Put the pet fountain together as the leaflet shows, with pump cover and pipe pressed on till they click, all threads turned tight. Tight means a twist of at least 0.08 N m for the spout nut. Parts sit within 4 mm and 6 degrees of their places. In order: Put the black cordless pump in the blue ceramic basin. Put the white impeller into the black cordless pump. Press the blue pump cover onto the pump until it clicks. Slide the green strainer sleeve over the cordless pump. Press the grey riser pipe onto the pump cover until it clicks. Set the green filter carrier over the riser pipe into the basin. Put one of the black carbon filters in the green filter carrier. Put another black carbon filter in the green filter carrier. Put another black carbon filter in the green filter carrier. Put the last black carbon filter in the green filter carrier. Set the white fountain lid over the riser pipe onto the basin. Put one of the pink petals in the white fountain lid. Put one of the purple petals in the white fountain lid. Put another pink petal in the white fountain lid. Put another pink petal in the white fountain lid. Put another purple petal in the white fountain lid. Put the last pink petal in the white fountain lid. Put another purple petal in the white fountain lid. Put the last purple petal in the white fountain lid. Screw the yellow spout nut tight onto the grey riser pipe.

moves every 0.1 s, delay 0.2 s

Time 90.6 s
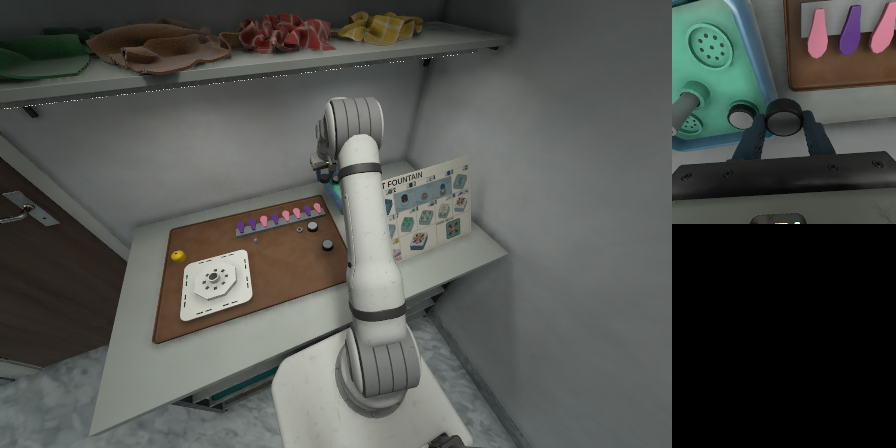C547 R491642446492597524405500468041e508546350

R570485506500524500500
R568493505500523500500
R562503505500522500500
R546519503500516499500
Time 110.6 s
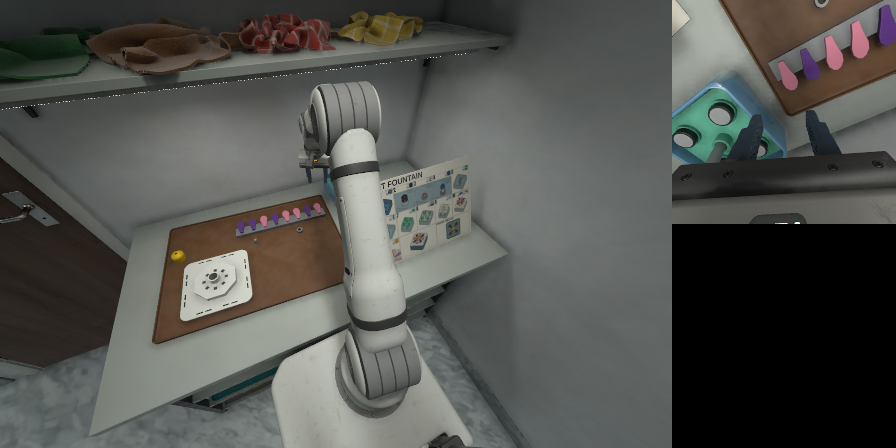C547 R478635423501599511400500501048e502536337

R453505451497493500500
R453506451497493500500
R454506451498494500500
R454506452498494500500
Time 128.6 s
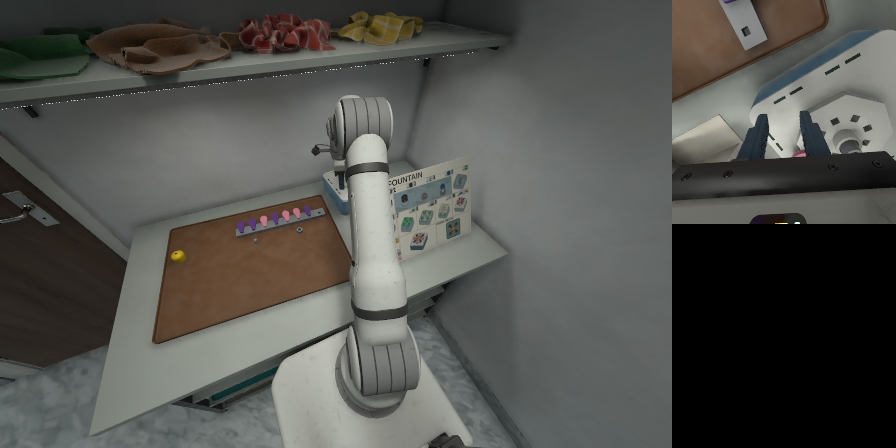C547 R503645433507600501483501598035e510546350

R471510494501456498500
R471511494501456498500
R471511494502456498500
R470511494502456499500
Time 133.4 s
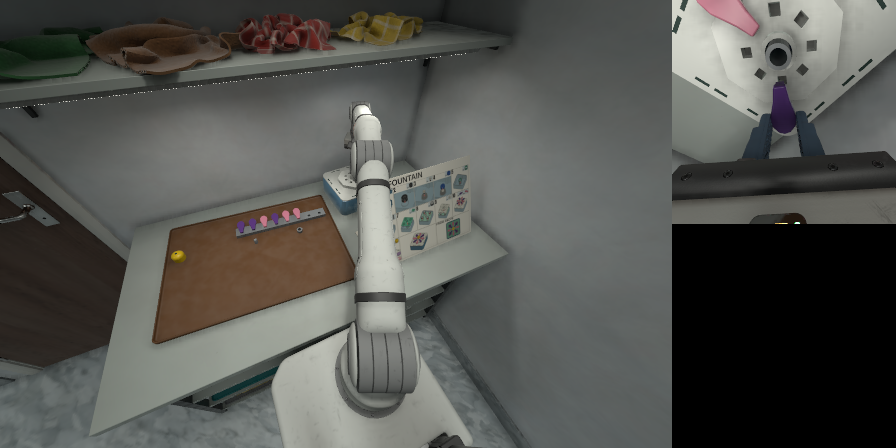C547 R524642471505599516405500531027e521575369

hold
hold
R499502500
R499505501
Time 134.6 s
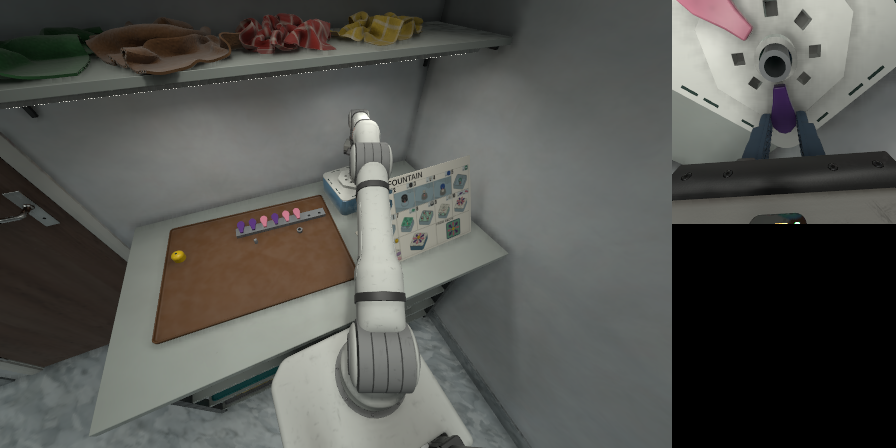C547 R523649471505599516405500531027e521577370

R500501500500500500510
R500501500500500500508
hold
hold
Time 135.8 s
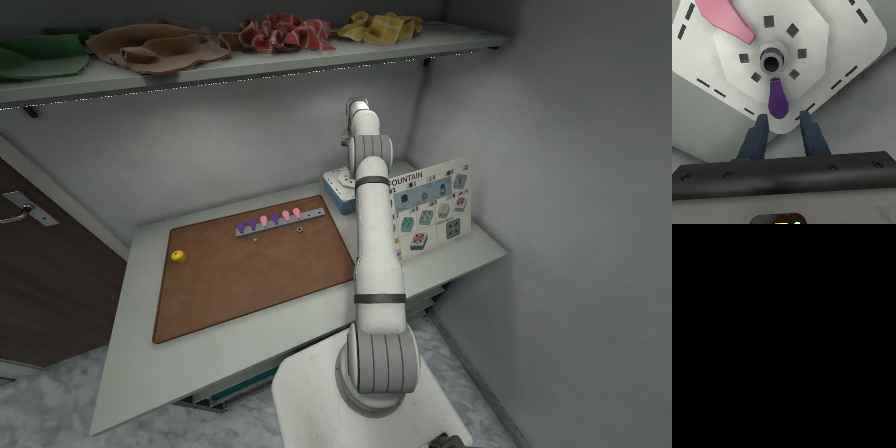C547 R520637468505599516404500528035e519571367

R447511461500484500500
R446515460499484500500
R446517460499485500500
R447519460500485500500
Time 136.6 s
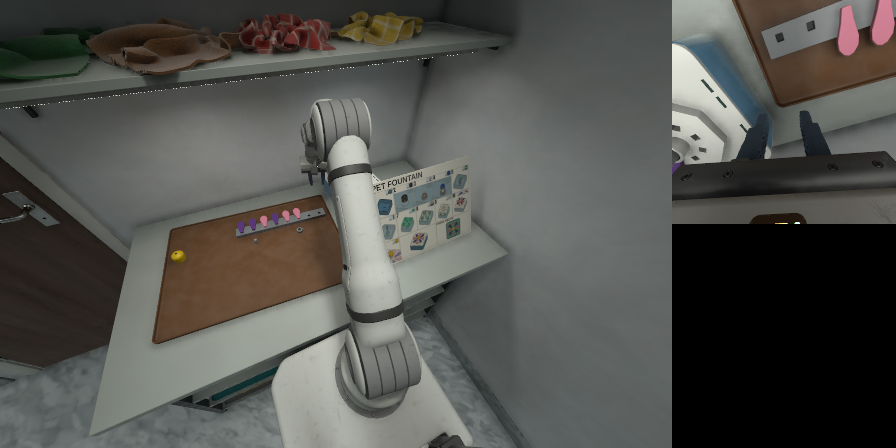C547 R478647437498599517401501485035e502546349

R461528471500489501500
R474527480500492500500
R487524489
R496517497
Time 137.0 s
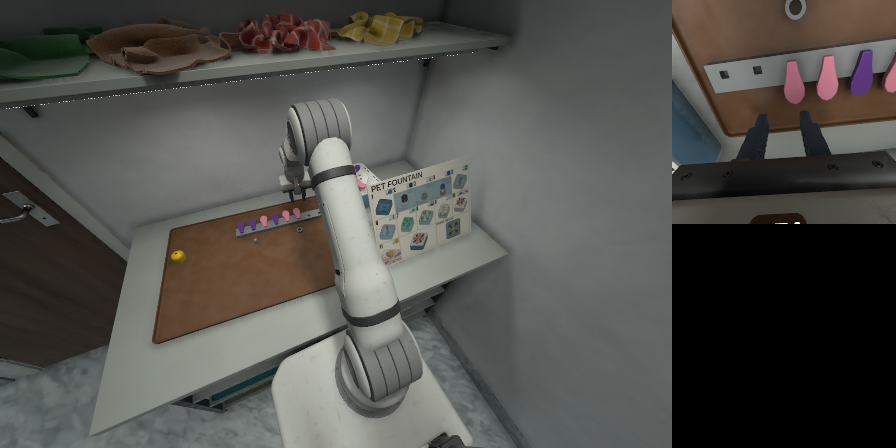C547 R460658424495599516405500468035e493545345

R499510499
hold
hold
hold
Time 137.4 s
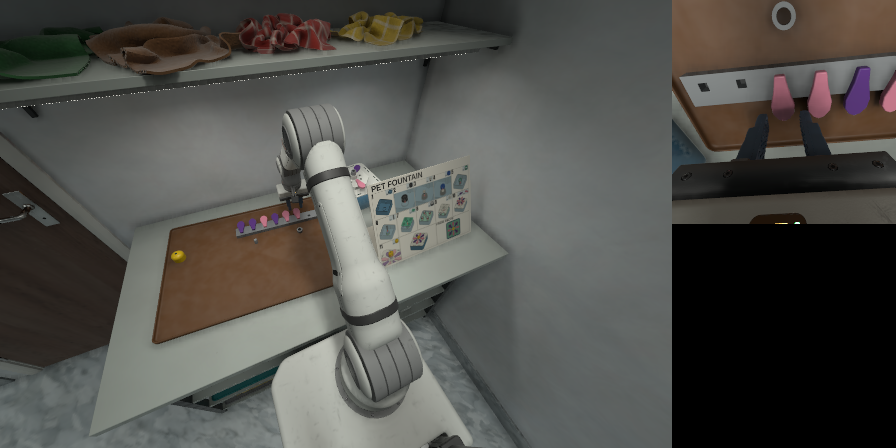C547 R458664422494599516406500467035e490548346

R501505499500499500500
R502509499
R502513499
R501513500500500500465
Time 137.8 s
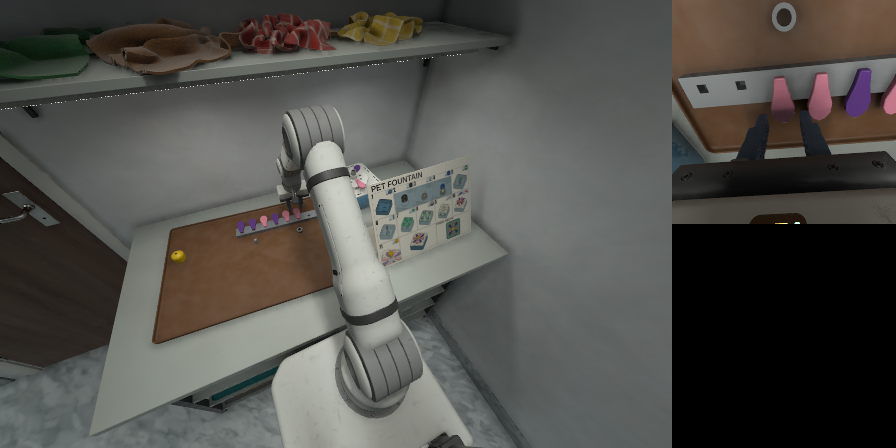C547 R458665422494599516406500466035e490548347

R500509499
hold
hold
R500498500
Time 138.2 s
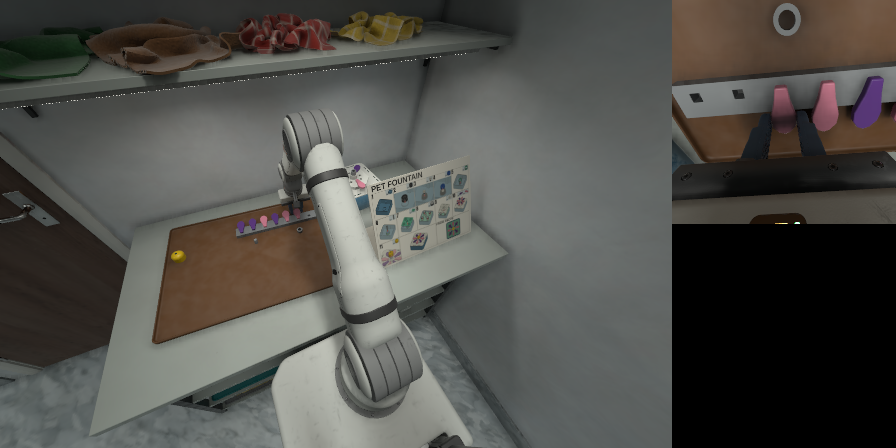C547 R458670422494599516406500466028e490550348

R500488500
R503475502
R511464510
R522461520500499500500
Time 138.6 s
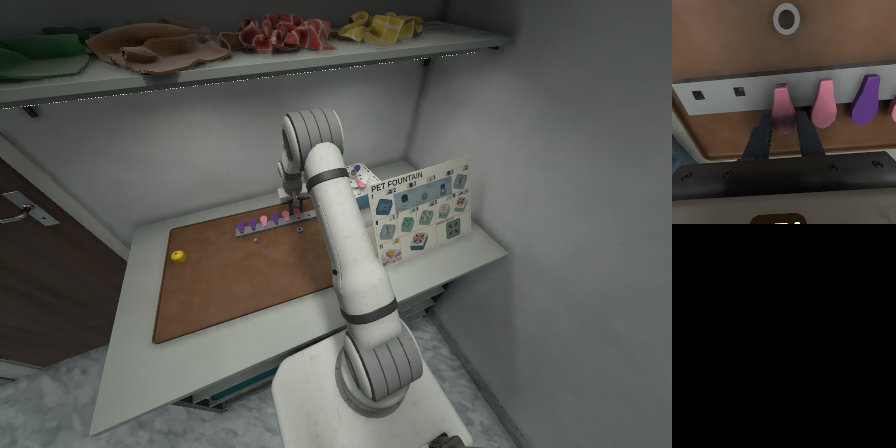C547 R459667422494599516406500466027e490550347

R533464531500497500500
R542469538500497500500
R546473542500497500500
R548476544500497500500
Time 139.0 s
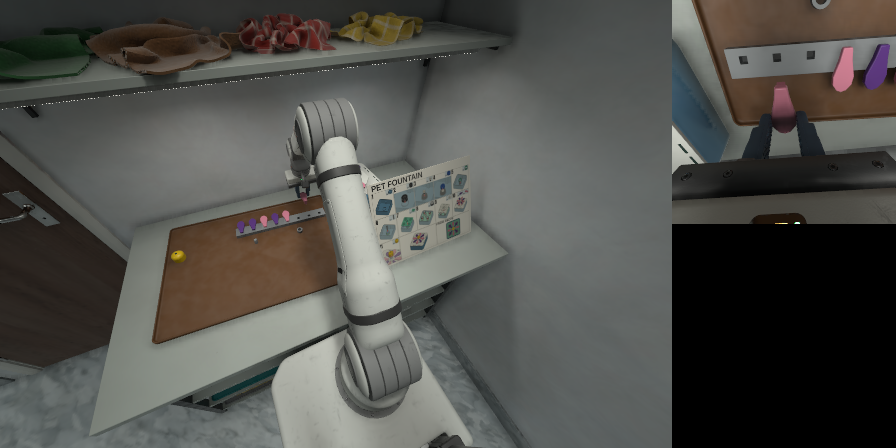C547 R468652431494599516407500463027e496545346

R548478544500496500500
R548480544500496500500
R548482544501497500500
R547485543501497500500
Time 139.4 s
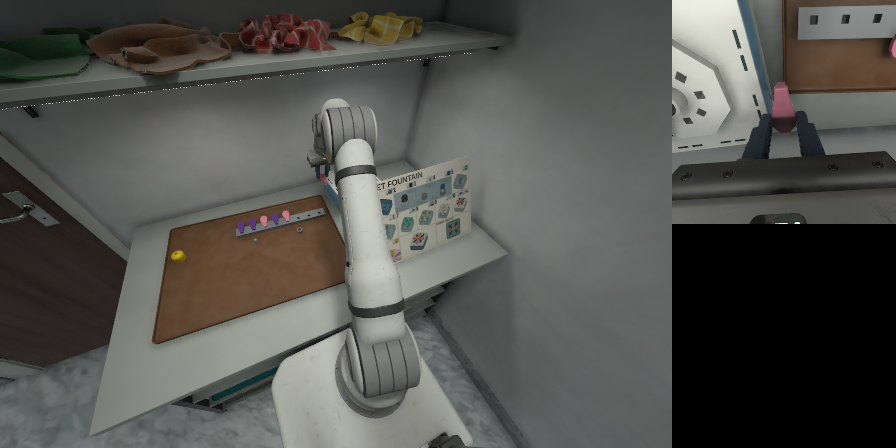C547 R488642449493599514409499459027e506551353

R542491538501497499500
R534498532500498499500
R521508520
R511515511501499500500
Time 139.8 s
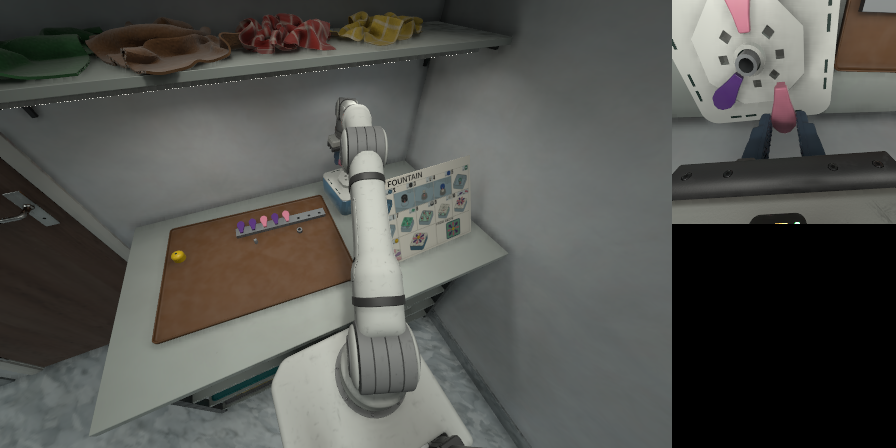C547 R506637466492599514411500455027e515565364

R504514504
R502508501
hold
hold
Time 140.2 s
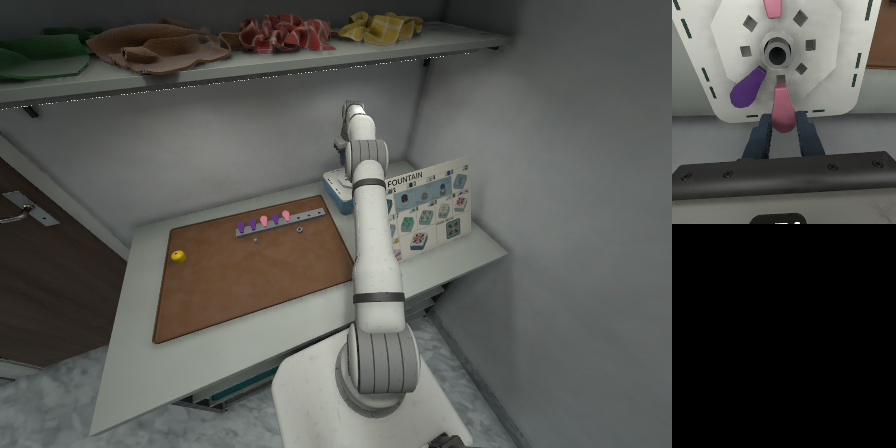C547 R510642470492599515411500454027e518575369

hold
hold
R499501500501500501500
R499502500503500502500
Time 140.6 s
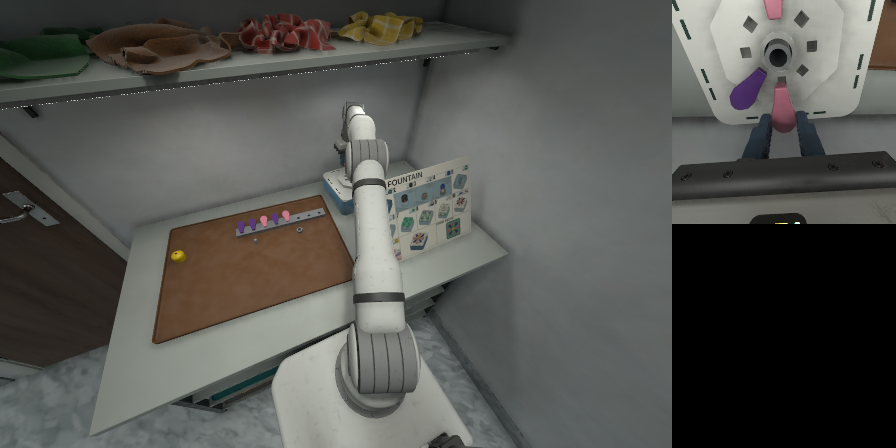C547 R510643470492599515411500454027e518574369

R500503500504500502500
R500503499504500502500
R500507499
R500509500
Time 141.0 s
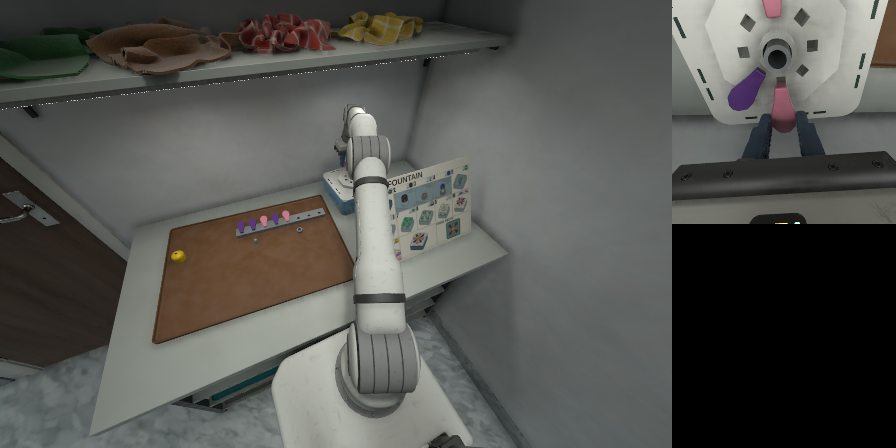C547 R510644470490598519411500454027e518572368

R500512500
R500511500
R500507500
R500502500
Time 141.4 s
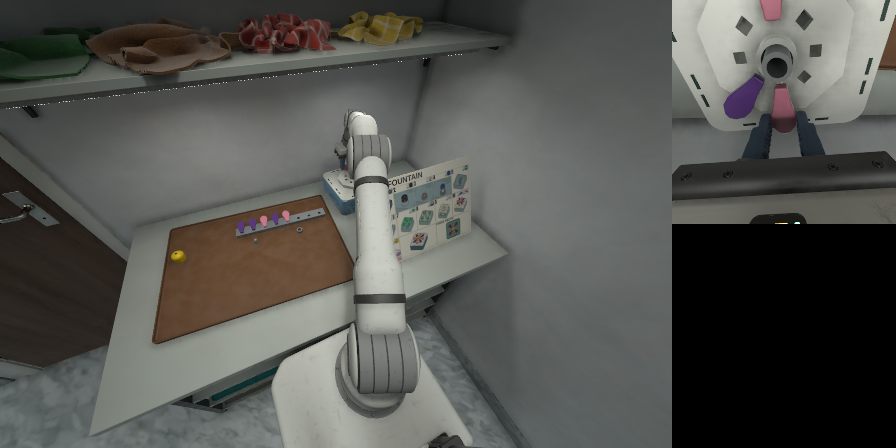C547 R510648470489597520411500454027e519571367

hold
hold
R500501500500500500510
R500501500500500500508
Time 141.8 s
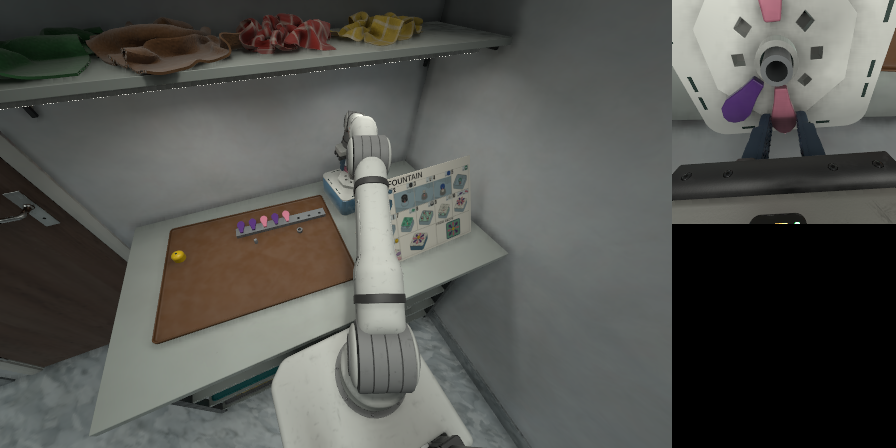C547 R510649470489597520411500454027e519571367

hold
hold
hold
hold
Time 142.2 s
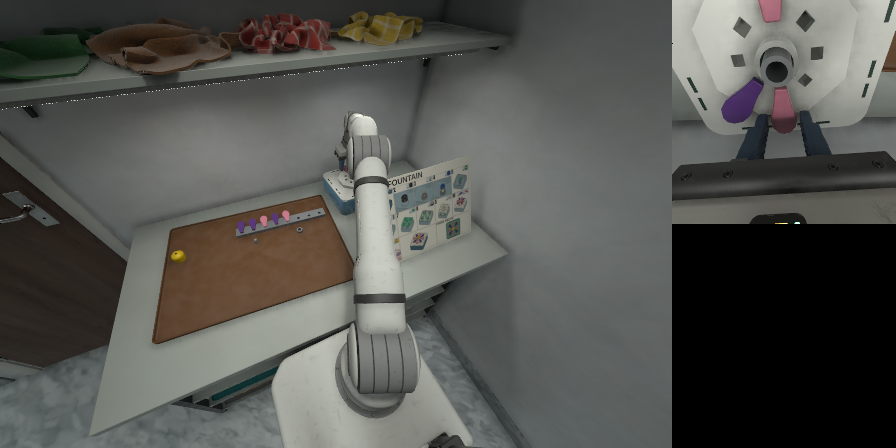C547 R510649470489597520411500454035e519571367

R499494499
R499484499
R493477494499500499500
R485478487498501499500
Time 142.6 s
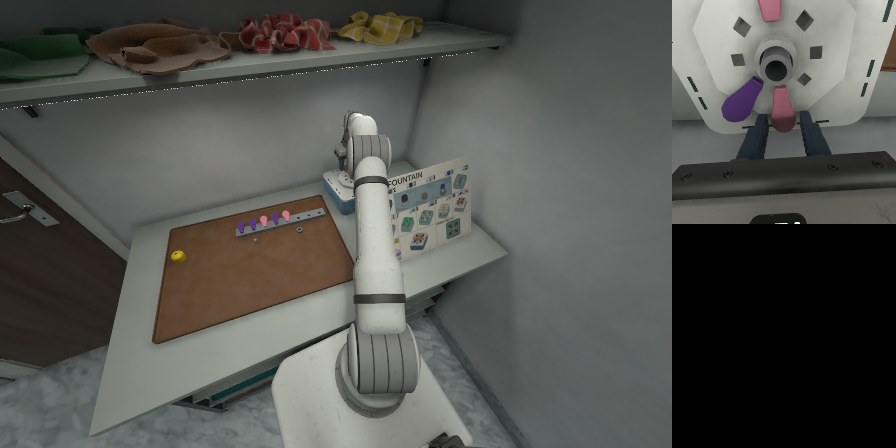C547 R510646470489597520411500454035e519570367

R472486478497501499500
R462495469496502498500
R454503462496503498500
R451508460495503498500
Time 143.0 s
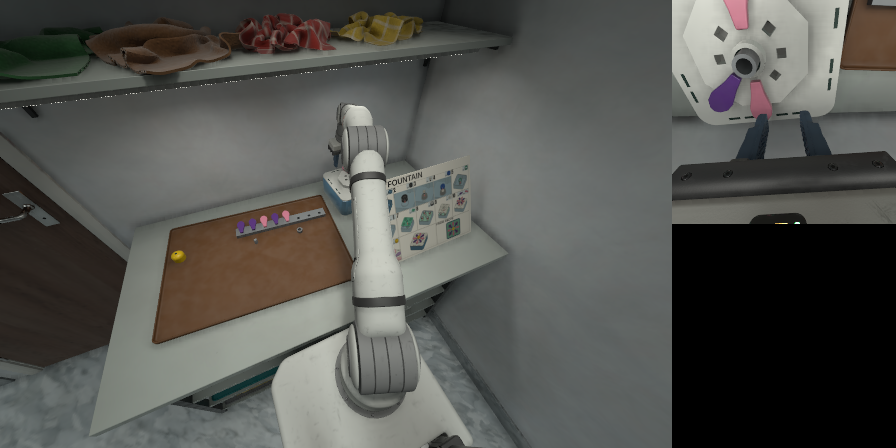C547 R500640462491598517411500455035e513561362

R450511459495503498500
R451514460495503498500
R451515460495503498500
R451515460495503498500
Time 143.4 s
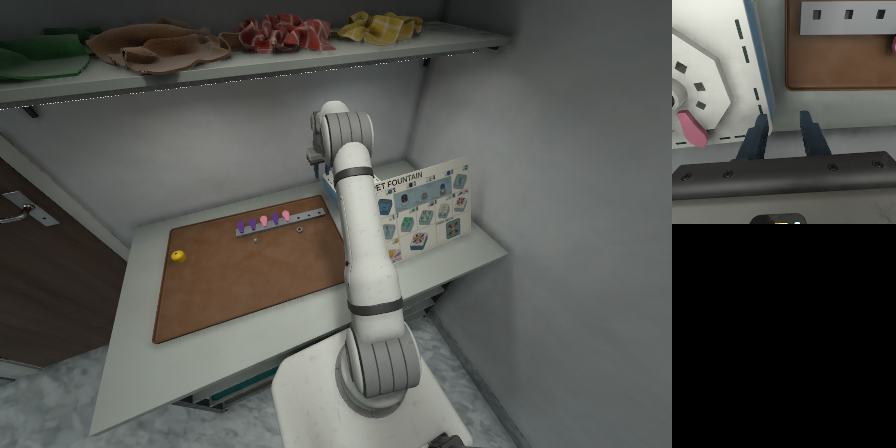C547 R482644447495599511409500459035e505554356

R451516460495503498500
R452518460495503498500
R456521463495503499500
R461524468495502499500
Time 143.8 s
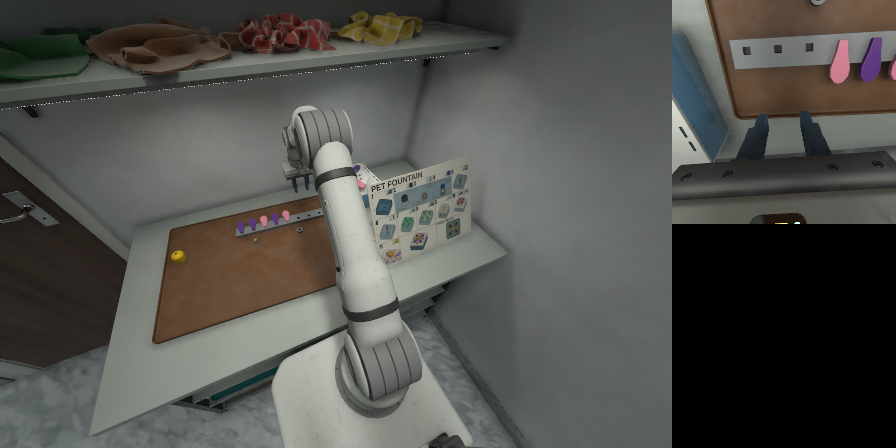C547 R462650431498600505407500463035e494551350

R472525477
R484524487498501500500
R494519495
R499512499
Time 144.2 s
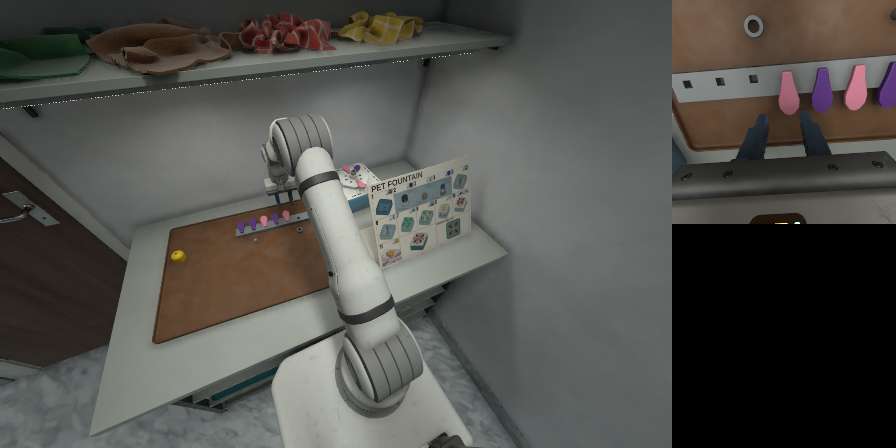C547 R448661419500600500406500466035e484554348

R500505500
hold
hold
hold
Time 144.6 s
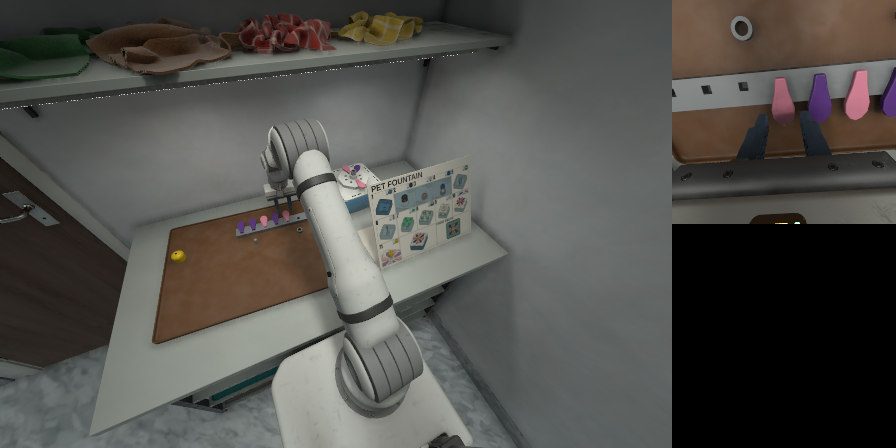C547 R447665418500600499406500466035e483555349

R500505499
R501511499
R501514499
R500511500500500500465
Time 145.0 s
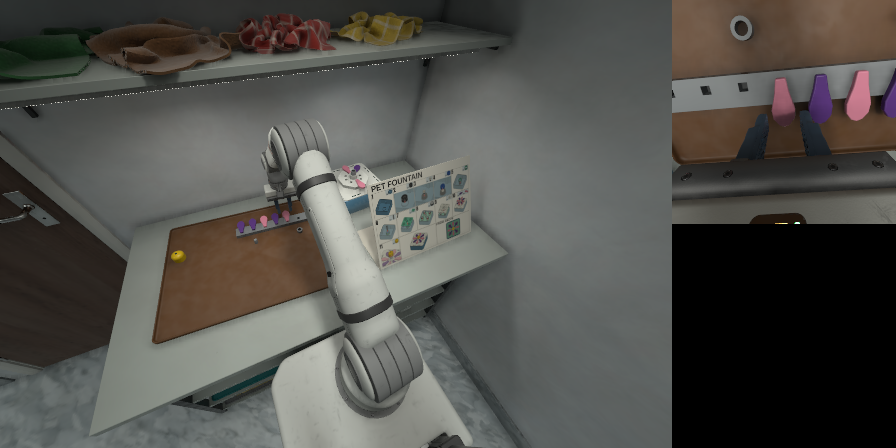C547 R448667418500600499406500466035e483556350

R500506500
hold
hold
hold
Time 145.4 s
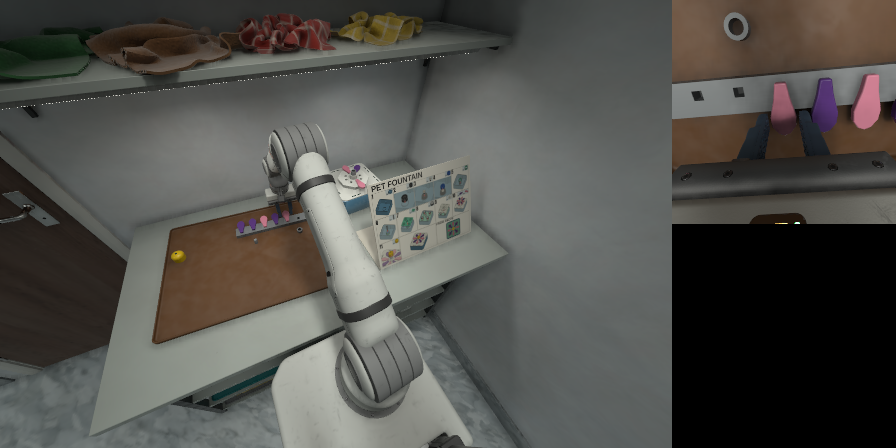C547 R448670418500600499406500466029e483558351

hold
R500498500
R500488500
R502476500500501500500
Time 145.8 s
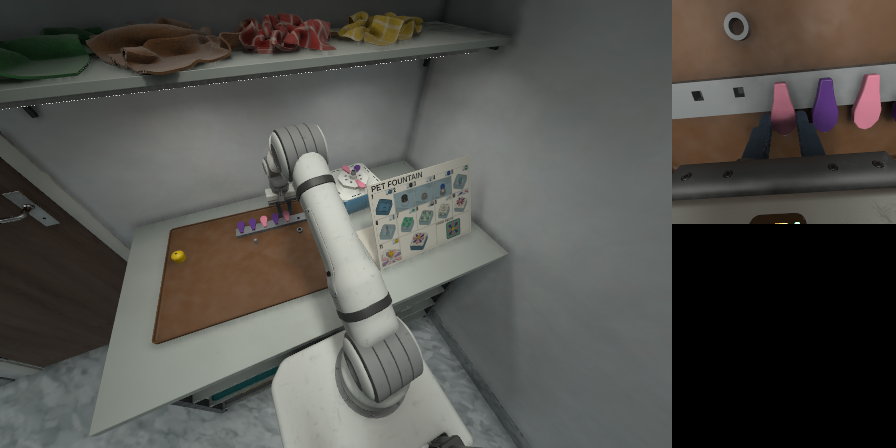C547 R448670418500600499406500466027e483558351

R509467504500504500500
R518465509500508500500
R533466517500515500500
R545468523500522500500
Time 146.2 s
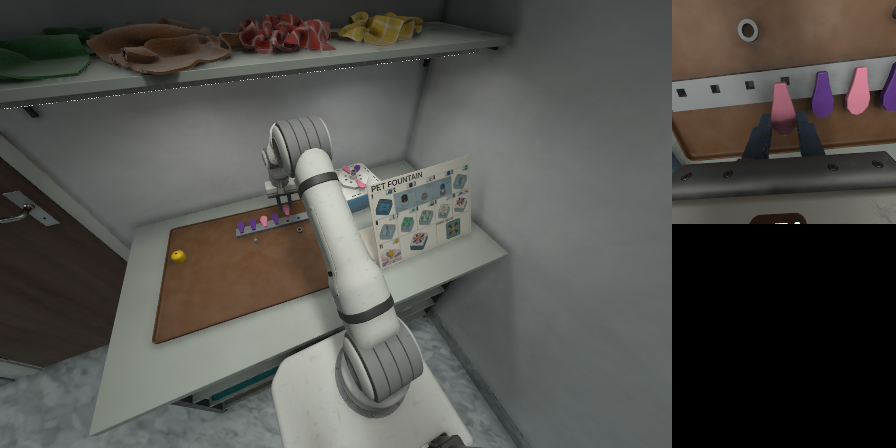C547 R451658420500600499404500471027e486552348

R553471527500525500500
R554474527500526499500
R555476528500526499500
R555476528500527499500
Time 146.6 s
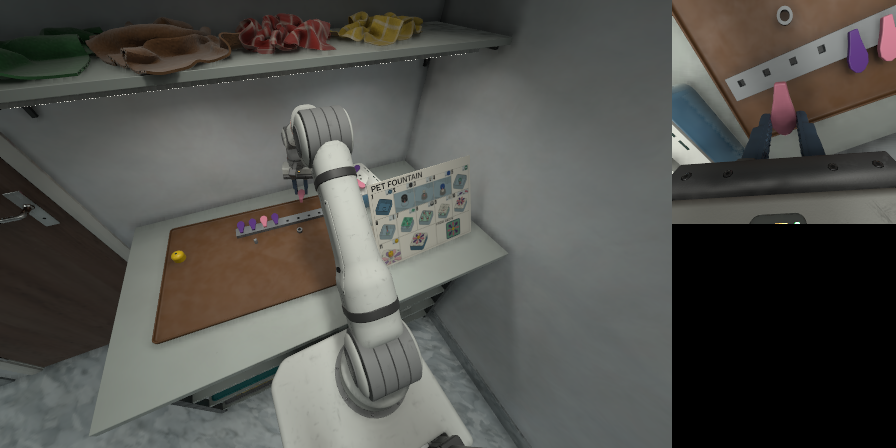C547 R468648429499600499400499499027e494549349

R556478529500527500500
R556479529500527500500
R557480528500527500500
R557481528500527499500
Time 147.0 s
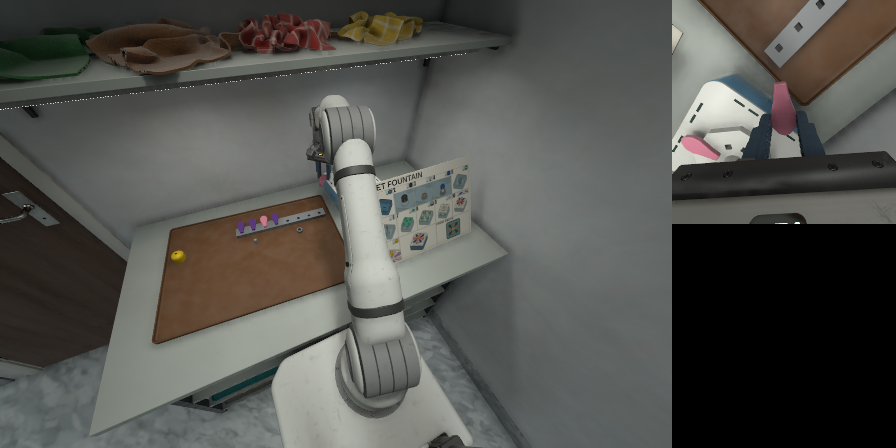C547 R491638441500600499407500537027e505551353

R557483529500527499500
R557486530501527499500
R555493528501526500500
R549501524500523500500
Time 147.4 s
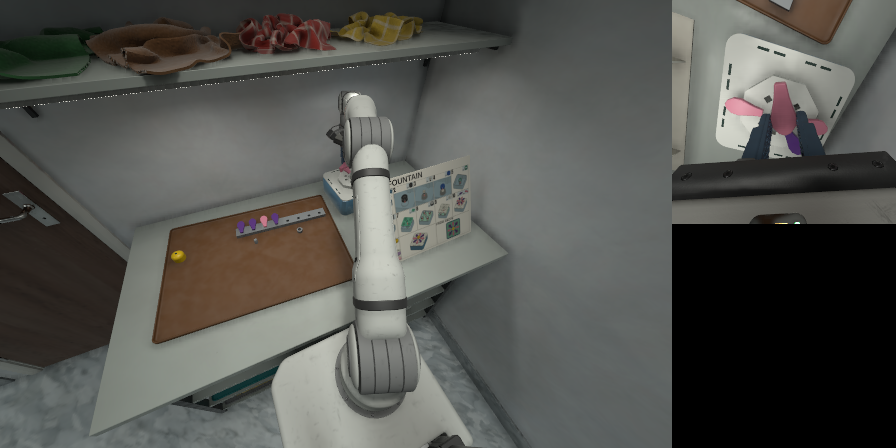C547 R514630453500600499428501569027e516558360

R536515518500517500500
R523526512500511499500
R511529506500506499500
R505525502
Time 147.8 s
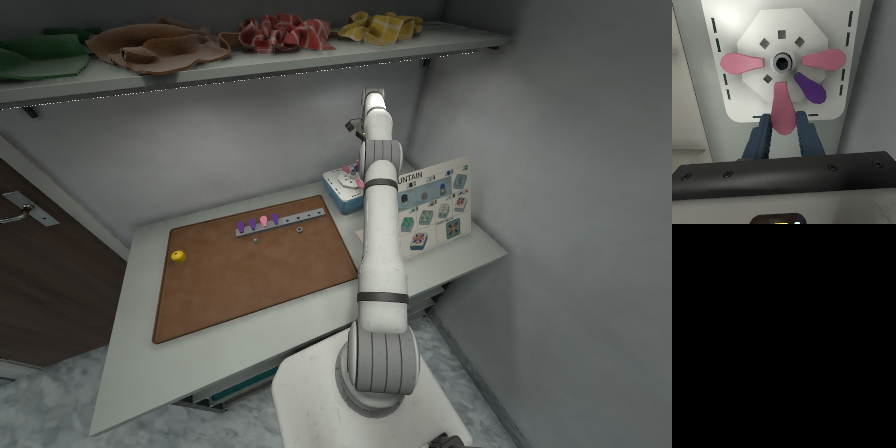C547 R532633461499600499451501587027e526575368

R501518500
R500509500
hold
hold
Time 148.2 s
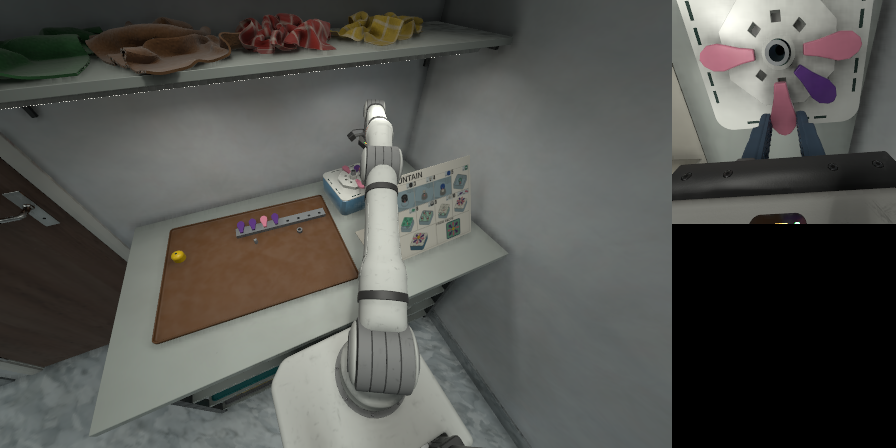C547 R534643463500600499454501589027e527580371

hold
hold
hold
R499505499
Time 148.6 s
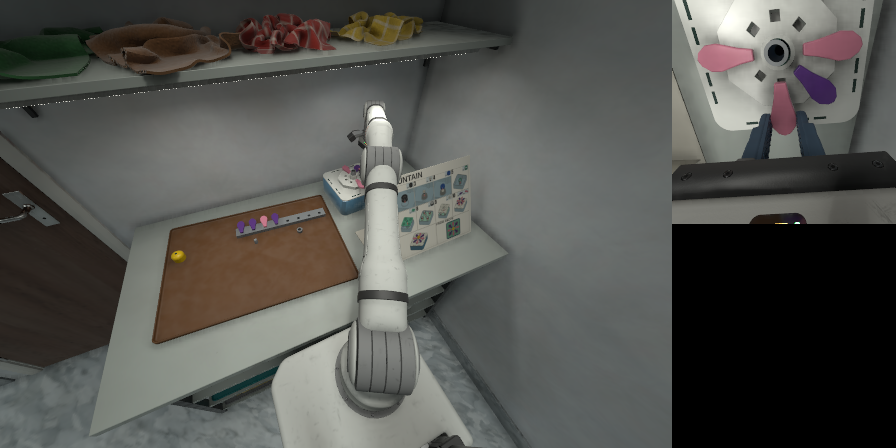C547 R534643463500600499454501589027e527580371

R499509499
R499510500
R500509500
R500510500
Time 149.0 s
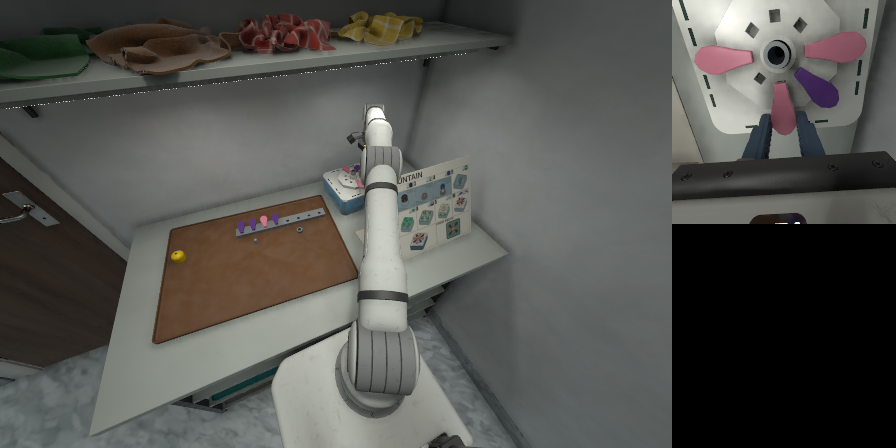C547 R534646463500600499454501589027e527580371

R500509500
R500506500
hold
hold
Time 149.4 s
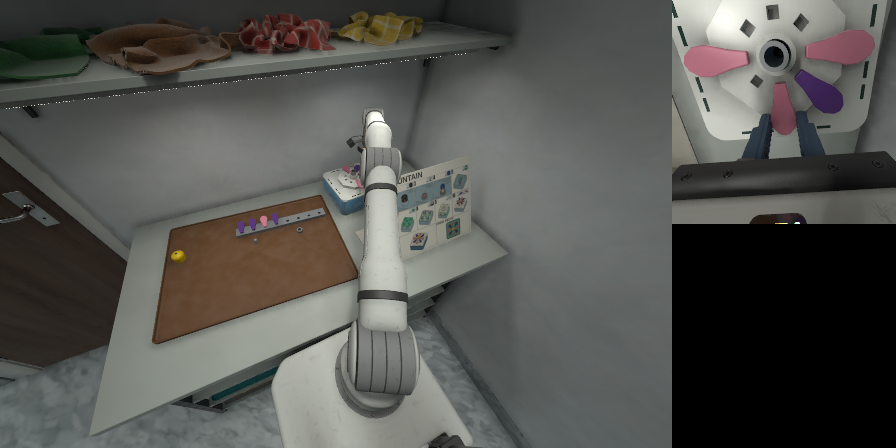C547 R534649463500600499454501589027e527581371

hold
R500501500500499500510
R500501500500500500508
R500501499500500500500
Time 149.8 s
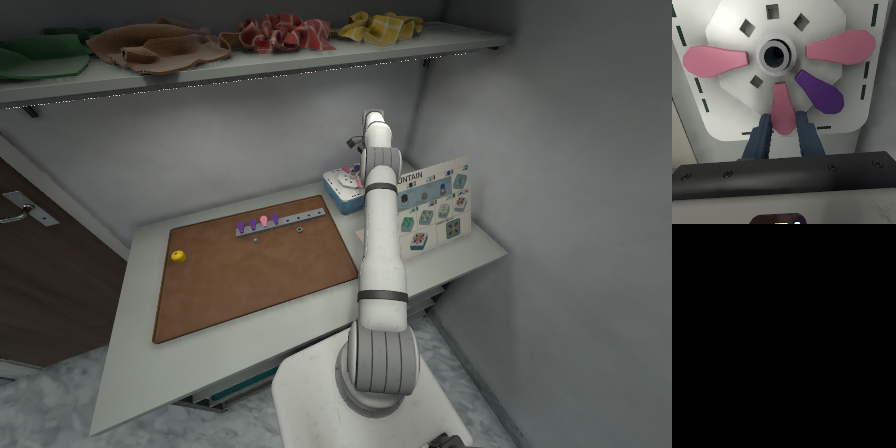C547 R534649463500600499454501589027e527580371

hold
R500493499
R499482500
R493473497500497500500
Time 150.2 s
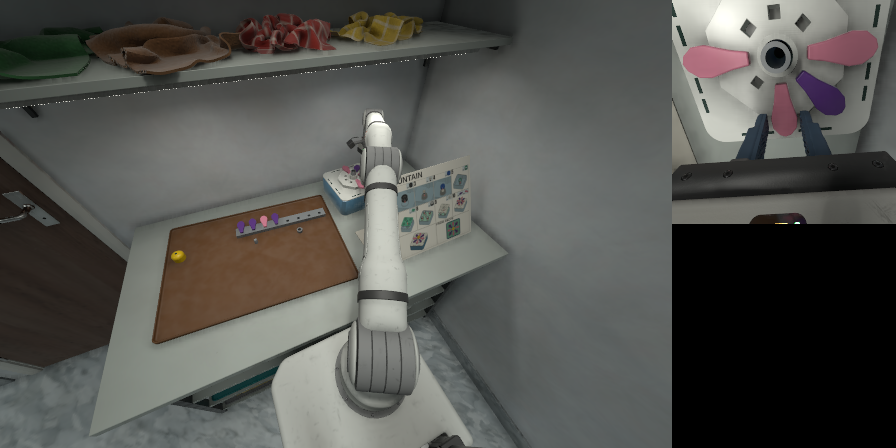C547 R534649462500600499454501589035e527580371

R483471492500493500500
R470477485500487500500
R456487478500481500500
R445495473500477500500
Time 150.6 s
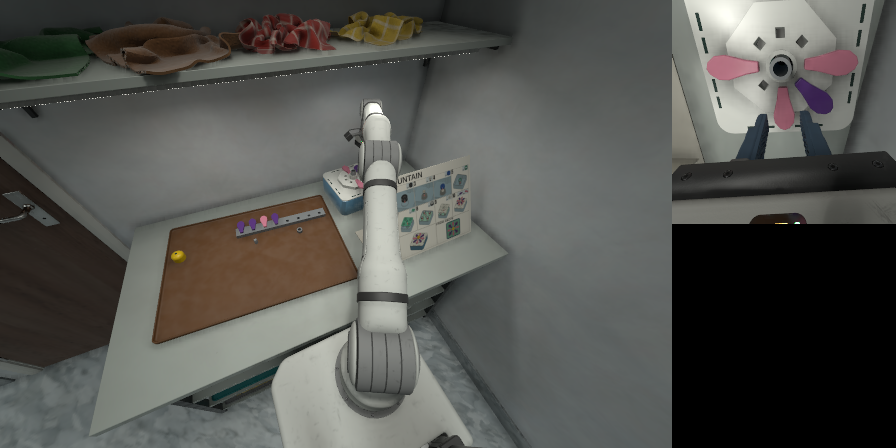C547 R527639459500600499446501584035e524571367

R441501471500475500500
R441505471500475501500
R442508472500475501500
R442509472500475500500
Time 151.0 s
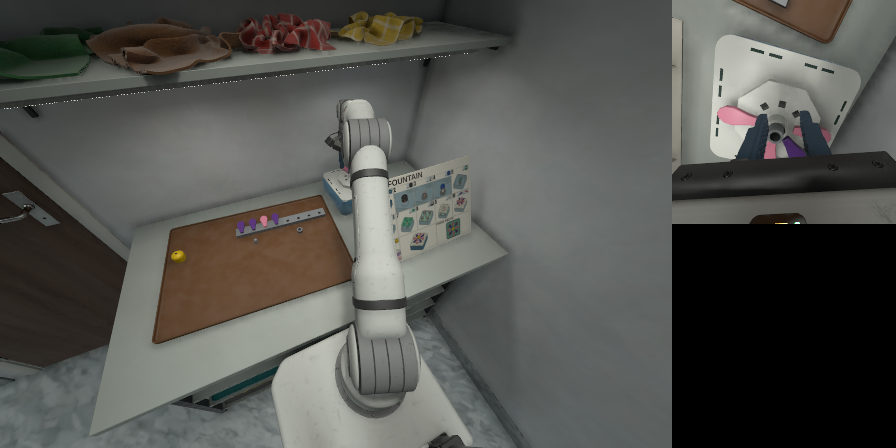C547 R507638450501600500423501564035e516559361

R441510471500475500500
R441511471499476500500
R442511471499476501500
R442513472500475501500
